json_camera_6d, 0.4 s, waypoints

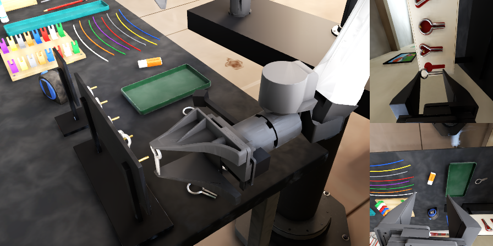R -66 -297 793, -13 82 56, 41 56 -72, 75. L -33 47 453, -84 39 -38, 5 75 66, 54. Camera 453, -5 -76 -65
{"right": {"position": [-0.066, -0.297, 0.793], "rotation": [0.901, -0.137, 0.413, 0.414, 0.557, -0.720], "gripper": 0.075}, "left": {"position": [-0.033, 0.047, 0.453], "rotation": [-0.539, -0.538, 0.649, 0.051, 0.748, 0.662], "gripper": 0.054}}

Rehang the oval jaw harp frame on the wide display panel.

{"right": {"position": [-0.066, -0.297, 0.793], "rotation": [0.901, -0.137, 0.413, 0.414, 0.557, -0.720], "gripper": 0.075}, "left": {"position": [-0.041, 0.053, 0.450], "rotation": [-0.553, -0.533, 0.641, 0.052, 0.745, 0.665], "gripper": 0.044}}
